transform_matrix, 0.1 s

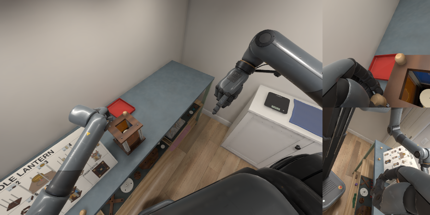R 369 -393 406, -2 -3 -100, -17 98 -3, 0, tips 35 77 94, 30 110 121, 6 40 65, -13 37 60. L 590 105 221, -1 1 -100, -98 21 1, 16, tips 17 -30 123, 25 -62 125, 6 -63 124, -14 -43 56. Base. Camera 123 -28 799, 61 -23 -76, -35 -94 0
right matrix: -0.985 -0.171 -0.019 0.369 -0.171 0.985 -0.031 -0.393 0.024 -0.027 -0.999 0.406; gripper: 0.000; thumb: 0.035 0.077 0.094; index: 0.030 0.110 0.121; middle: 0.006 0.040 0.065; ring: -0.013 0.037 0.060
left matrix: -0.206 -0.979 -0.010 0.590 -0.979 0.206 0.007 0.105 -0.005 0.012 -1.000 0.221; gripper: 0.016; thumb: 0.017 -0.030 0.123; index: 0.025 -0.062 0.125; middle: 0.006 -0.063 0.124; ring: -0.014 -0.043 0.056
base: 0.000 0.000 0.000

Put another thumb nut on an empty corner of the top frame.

right matrix: -0.985 -0.171 -0.019 0.368 -0.171 0.985 -0.031 -0.393 0.023 -0.027 -0.999 0.406; index: 0.029 0.110 0.121
left matrix: -0.204 -0.979 -0.007 0.590 -0.979 0.204 0.003 0.105 -0.002 0.008 -1.000 0.214; gripper: 0.002; thumb: 0.019 -0.049 0.118; index: 0.024 -0.053 0.122; middle: 0.006 -0.055 0.121; ring: -0.013 -0.043 0.056
